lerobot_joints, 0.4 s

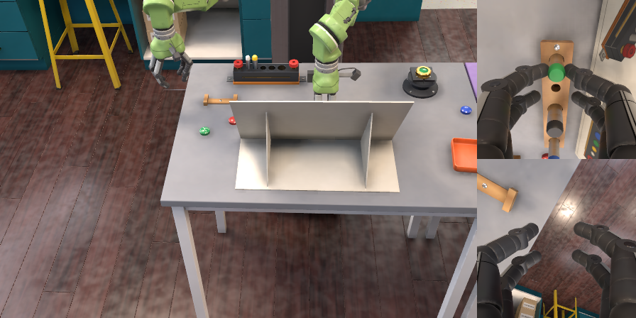R joints 14 4 56 55 114 155 149, 536 -311 960, 0 0 -100, 65 -76 0, 39, tips 18 -27 147, 18 27 147, -18 27 147, -18 -27 146. L joints -7 7 56 43 129 135 -35, 569 139 922, 0 0 -100, 99 15 0, 14, tips 18 15 147, 18 -16 147, -18 -27 147, -18 27 147. Torso joints 747. Base. Camera 1777 244 1961, -67 -20 -71, -23 97 -6
{"right_j1.pos": 14.1, "right_j2.pos": 4.2, "right_j3.pos": 56.5, "right_j4.pos": 54.8, "right_j5.pos": 114.0, "right_j6.pos": 155.2, "right_j7.pos": 149.3, "right_grip.pos": 31, "right_thumb_x.pos": 18.5, "right_thumb_y.pos": -27.2, "right_thumb_z.pos": 146.6, "right_index_x.pos": 18.4, "right_index_y.pos": 27.3, "right_index_z.pos": 146.6, "right_middle_x.pos": -18.4, "right_middle_y.pos": 26.7, "right_middle_z.pos": 146.8, "right_ring_x.pos": -18.4, "right_ring_y.pos": -27.3, "right_ring_z.pos": 146.5, "left_j1.pos": -6.8, "left_j2.pos": 7.1, "left_j3.pos": 56.4, "left_j4.pos": 43.0, "left_j5.pos": 129.4, "left_j6.pos": 135.2, "left_j7.pos": -34.9, "left_grip.pos": 11, "left_thumb_x.pos": 18.5, "left_thumb_y.pos": 14.7, "left_thumb_z.pos": 146.8, "left_index_x.pos": 18.4, "left_index_y.pos": -15.6, "left_index_z.pos": 146.5, "left_middle_x.pos": -18.4, "left_middle_y.pos": -27.2, "left_middle_z.pos": 146.8, "left_ring_x.pos": -18.4, "left_ring_y.pos": 27.0, "left_ring_z.pos": 146.8, "t1.pos": 746.7, "forward.pos": 0.0, "left.pos": 0.0, "turn_left.pos": 0.0}

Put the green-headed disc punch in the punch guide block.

{"right_j1.pos": 14.1, "right_j2.pos": 4.1, "right_j3.pos": 56.6, "right_j4.pos": 54.9, "right_j5.pos": 114.0, "right_j6.pos": 155.2, "right_j7.pos": 149.3, "right_grip.pos": 30, "right_thumb_x.pos": 18.5, "right_thumb_y.pos": -27.6, "right_thumb_z.pos": 146.6, "right_index_x.pos": 18.4, "right_index_y.pos": 26.6, "right_index_z.pos": 146.6, "right_middle_x.pos": -18.4, "right_middle_y.pos": 26.5, "right_middle_z.pos": 146.8, "right_ring_x.pos": -18.4, "right_ring_y.pos": -27.1, "right_ring_z.pos": 146.5, "left_j1.pos": -7.0, "left_j2.pos": 6.6, "left_j3.pos": 61.4, "left_j4.pos": 41.1, "left_j5.pos": 125.7, "left_j6.pos": 140.3, "left_j7.pos": -38.4, "left_grip.pos": 0, "left_thumb_x.pos": 18.5, "left_thumb_y.pos": 8.1, "left_thumb_z.pos": 144.3, "left_index_x.pos": 18.4, "left_index_y.pos": -6.4, "left_index_z.pos": 142.9, "left_middle_x.pos": -18.4, "left_middle_y.pos": -27.0, "left_middle_z.pos": 146.8, "left_ring_x.pos": -18.4, "left_ring_y.pos": 27.1, "left_ring_z.pos": 146.8, "t1.pos": 746.8, "forward.pos": -0.1, "left.pos": 0.1, "turn_left.pos": 0.0}
